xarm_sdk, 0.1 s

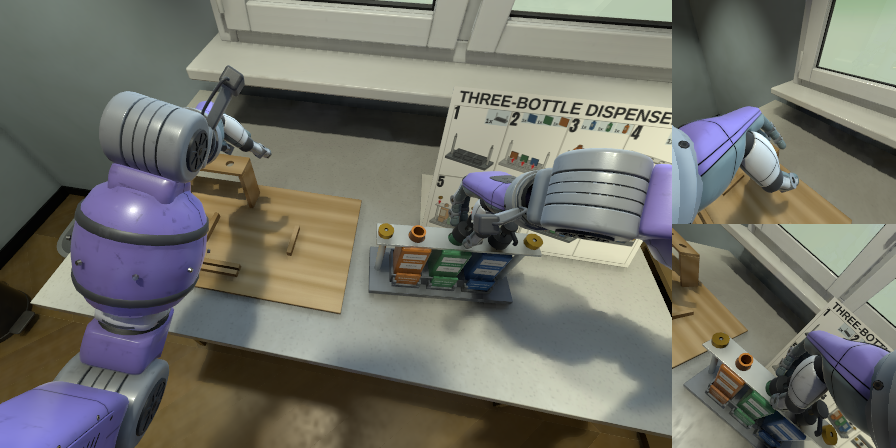R 439 -184 171, 0 0 -100, 99 13 0, 28, tips 15 22 125, 24 64 126, 7 67 125, -10 40 66. L 539 157 244, 44 -44 -78, -71 -71 0, 27, tips 15 -18 124, 15 -76 126, 7 -44 74, -10 -40 66. Base. Head 3 54. Camera 148 4 573, 58 3 -81, 5 -100 0
right.set_servo_cartesian([439.0, -183.9, 171.1, -179.9, 0.1, 97.2])
right.set_gripper_position(249)
right.move_thumb(15.1, 22.3, 124.7)
right.move_index(23.6, 63.5, 125.6)
right.move_middle(6.8, 67.2, 125.0)
right.move_ring(-9.9, 39.9, 65.9)
left.set_servo_cartesian([538.5, 156.9, 243.6, 180.0, -38.9, -45.1])
left.set_gripper_position(236)
left.move_thumb(14.6, -18.2, 124.3)
left.move_index(15.2, -75.7, 125.6)
left.move_middle(6.5, -43.9, 73.8)
left.move_ring(-9.8, -40.4, 66.2)
base.move(0.0, 0.0, 0.0)
head.move(2.9, 54.3)

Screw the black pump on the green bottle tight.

right.set_servo_cartesian([439.0, -183.7, 173.1, -180.0, -0.4, 105.2])
right.set_gripper_position(105)
right.move_thumb(15.1, 30.3, 122.7)
right.move_index(23.6, 62.5, 124.6)
right.move_middle(5.8, 64.2, 124.0)
right.move_ring(-9.9, 40.0, 65.0)
left.set_servo_cartesian([538.4, 156.6, 243.8, 180.0, -38.9, -45.1])
left.set_gripper_position(235)
left.move_thumb(14.6, -18.0, 124.3)
left.move_middle(6.6, -44.0, 73.4)
left.move_ring(-9.8, -40.4, 65.5)
base.move(0.0, -0.1, 0.0)
head.move(2.8, 54.2)
